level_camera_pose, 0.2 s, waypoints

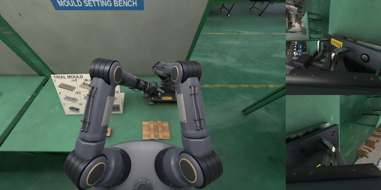R 250 628 489, 66 70 -29, 73 -69 1, 14. L 136 625 463, 86 50 1, -50 86 -1, 14. Base. Head 0 54. Camera 730, 0 82 58, 100 0 0
R562657372566570471573431501014 L534656366586550501450586499014 B500500500 E500500

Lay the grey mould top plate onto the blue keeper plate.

R562658372566569472573431502000 L534658366586550501450586500000 E499499
